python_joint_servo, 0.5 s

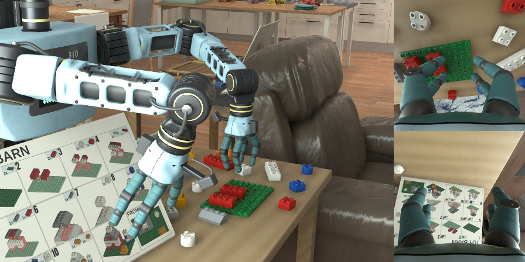R joints 106 24 -116 52 120 -106 108, 530 -235 201, -39 -4 -92, 10 -99 -1, 112, tips 19 -66 131, 19 66 131, -19 66 131, -19 -66 131. L joints 103 79 -116 115 86 -75 -60, 409 350 75, 1 -1 -100, 11 99 -1, 48, tips 19 32 131, 19 -32 131, -19 -32 131, -19 32 131. Torso joints 617. Base. Camera 1071 -958 626, -50 81 -30, 85 52 1
right.servo_j([1.844, 0.416, -2.021, 0.899, 2.102, -1.854, 1.883])
right.gripper.move(0.112)
right.move_thumb(0.019, -0.066, 0.131)
right.move_index(0.019, 0.066, 0.131)
right.move_middle(-0.019, 0.066, 0.131)
right.move_ring(-0.019, -0.066, 0.131)
left.servo_j([1.794, 1.383, -2.033, 2.007, 1.501, -1.316, -1.054])
left.gripper.move(0.048)
left.move_thumb(0.019, 0.032, 0.131)
left.move_index(0.019, -0.032, 0.131)
left.move_middle(-0.019, -0.032, 0.131)
left.move_ring(-0.019, 0.032, 0.131)
torso.move(0.617)
base.move(0.000, 0.000, 0.000)

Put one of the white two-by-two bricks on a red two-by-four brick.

right.servo_j([1.843, 0.414, -2.021, 0.894, 2.101, -1.854, 1.880])
left.servo_j([1.785, 1.603, -1.988, 1.903, 1.494, -1.377, -1.657])
left.gripper.move(0.049)
left.move_index(0.019, -0.033, 0.131)
left.move_middle(-0.019, -0.032, 0.132)
